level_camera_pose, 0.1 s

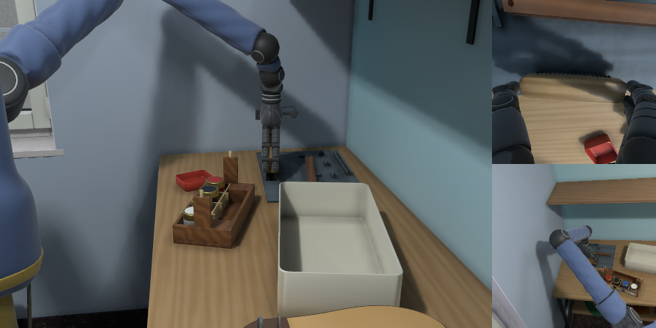R 75 555 1585, 0 100 -1, -5 -1 -100, 152, tips 0 -104 169, 15 101 172, -15 101 172. Base. Camera 616, 0 34 94, 100 1 0
R519639646500600499495499400152t500500500i500500500m500500500 B500500500

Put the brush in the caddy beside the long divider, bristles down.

R519639646500600500495500400152t500514507i500491504m500491504
